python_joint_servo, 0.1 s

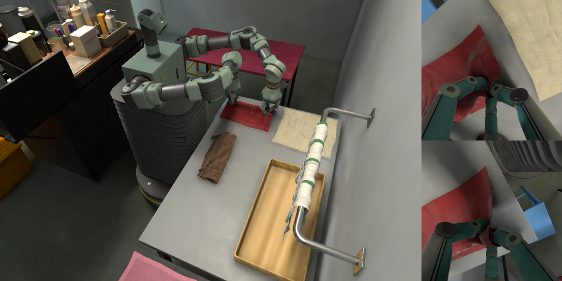R joints 107 -5 -97 98 -103 95 134, 375 120 849, 0 0 -100, -46 89 0, 14, tips 0 -15 144, -11 -5 140, -16 9 143. L joints 103 20 -103 75 -108 102 19, 581 114 850, 0 0 -100, 100 -4 0, 6, tips 0 -1 146, 13 -9 146, -13 -9 146. Torso joints 206. Base. Camera 779 -950 1769, -31 61 -73, 91 41 -4
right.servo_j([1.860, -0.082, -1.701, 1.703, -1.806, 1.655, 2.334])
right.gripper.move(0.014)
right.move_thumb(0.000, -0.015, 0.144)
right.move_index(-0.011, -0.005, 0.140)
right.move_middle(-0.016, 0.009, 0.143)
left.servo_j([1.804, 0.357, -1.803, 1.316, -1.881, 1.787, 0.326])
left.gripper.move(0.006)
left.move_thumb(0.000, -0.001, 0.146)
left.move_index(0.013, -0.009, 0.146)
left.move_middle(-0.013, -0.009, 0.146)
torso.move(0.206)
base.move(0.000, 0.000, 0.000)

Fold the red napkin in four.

right.servo_j([1.895, -0.102, -1.677, 1.663, -1.775, 1.686, 2.301])
right.gripper.move(0.012)
right.move_thumb(0.000, -0.013, 0.143)
right.move_index(-0.011, -0.006, 0.139)
right.move_middle(-0.015, 0.008, 0.143)
left.servo_j([1.842, 0.375, -1.809, 1.309, -1.865, 1.820, 0.284])
left.gripper.move(0.000)
left.move_thumb(0.000, -0.010, 0.141)
left.move_index(0.002, -0.001, 0.140)
left.move_middle(-0.002, -0.002, 0.140)
